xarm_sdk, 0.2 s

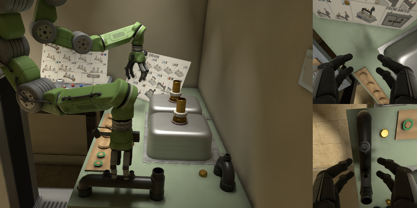R 430 -329 107, 0 0 -100, 4 100 0, 58, tips 19 -37 146, 18 37 147, -18 37 147, -18 -36 146. L 438 404 185, 0 0 -100, 83 -56 0, 58, tips 19 37 146, 18 -37 146, -18 -37 147, -18 37 147. Base. Camera 499 -1053 637, 4 92 -38, 100 -2 5
right.set_servo_cartesian([429.9, -328.8, 106.7, -179.8, 0.3, 177.9])
right.set_gripper_position(391)
right.move_thumb(18.6, -36.7, 146.5)
right.move_index(18.4, 37.4, 146.7)
right.move_middle(-18.4, 36.8, 146.7)
right.move_ring(-18.4, -36.4, 146.4)
left.set_servo_cartesian([438.2, 403.7, 184.9, 180.0, 0.0, 56.1])
left.set_gripper_position(392)
left.move_thumb(18.7, 37.0, 146.3)
left.move_index(18.4, -37.2, 146.4)
left.move_middle(-18.4, -37.2, 147.0)
left.move_ring(-18.4, 36.8, 146.6)
base.move(0.0, 0.0, 0.0)

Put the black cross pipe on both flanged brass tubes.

right.set_servo_cartesian([430.4, -327.7, 101.1, -179.9, 0.3, 177.9])
right.set_gripper_position(390)
right.move_thumb(18.5, -36.8, 146.5)
right.move_index(18.4, 37.1, 146.7)
right.move_middle(-18.4, 36.5, 146.7)
right.move_ring(-18.4, -36.2, 146.4)
left.set_servo_cartesian([438.3, 403.8, 185.2, 179.9, 0.1, 56.1])
left.set_gripper_position(391)
left.move_thumb(19.2, 36.9, 146.3)
left.move_index(18.4, -37.0, 146.4)
left.move_middle(-18.4, -38.0, 147.0)
left.move_ring(-18.4, 37.1, 146.6)
